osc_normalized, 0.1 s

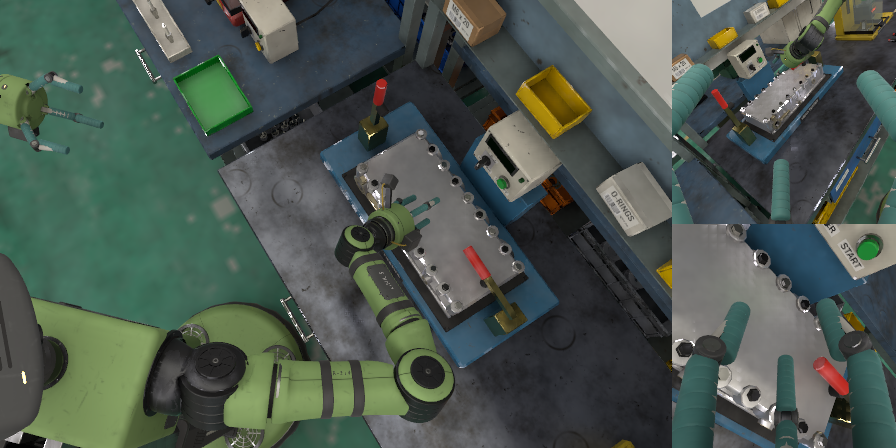R 499 -481 251, 65 -54 -54, 26 -51 82, 55. L 419 123 528, -4 -100 -7, -99 3 14, 102. Camera 134 -382 1279, 27 7 -96, 23 -97 -1

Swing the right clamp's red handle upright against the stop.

[-0.081, -0.101, -0.052, -0.007, 0.032, -0.003, -0.07, 0.000, 0.000, 0.000, 0.000, 0.000, 0.000, -1.00]
